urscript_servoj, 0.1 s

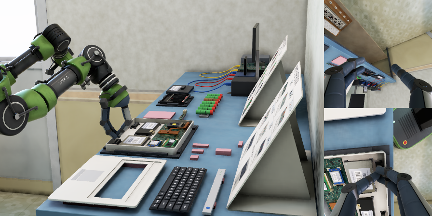R joints -40 10 100 -38 -94 -118, 474 22 46, 0 -1 -100, -86 50 -1, 0, tips 0 -5 143, 12 3 145, -12 4 145. L joints 15 -14 134 -48 -91 -84, 415 419 137, 49 28 -83, -40 91 8, 59, tips 0 39 146, 12 -37 147, -12 -37 147. Torso joints 629. Base. Camera 222 -1399 503, 26 93 -26, 96 -28 -3
servoj([-0.7039, 0.1668, 1.7529, -0.6642, -1.6328, -2.0549]) # right
rq_move(255) # right
set_thumb([0.000, -0.005, 0.143]) # right
set_index([0.012, 0.003, 0.145]) # right
set_middle([-0.012, 0.004, 0.145]) # right
servoj([0.2688, -0.2399, 2.3351, -0.8402, -1.5799, -1.4708]) # left
rq_move(136) # left
set_thumb([0.000, 0.039, 0.146]) # left
set_index([0.012, -0.037, 0.147]) # left
set_middle([-0.012, -0.037, 0.147]) # left
set_torso([0.629])
set_base([0.000, 0.000, 0.0000])

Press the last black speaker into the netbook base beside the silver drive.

servoj([-0.7005, 0.1674, 1.7426, -0.6631, -1.6230, -2.0510]) # right
set_thumb([0.000, 0.002, 0.139]) # right
set_index([0.012, -0.002, 0.143]) # right
set_middle([-0.012, -0.002, 0.143]) # right
rq_move(135) # left
set_thumb([0.000, 0.040, 0.145]) # left
set_base([0.000, 0.000, -0.0001])
